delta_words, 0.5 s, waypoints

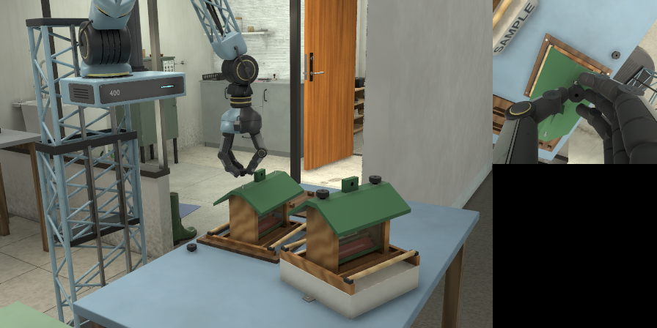R -19 371 1391, 0 100 0, -99 0 16, 22, tips 0 -22 175, 30 14 176, 0 24 179, -30 13 176. Base. Camera 609, -1 25 97, 100 3 0

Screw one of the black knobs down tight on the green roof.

R down 6 tipaway 0 close 14t500506498i500501501m500489496r500501499 B500500500
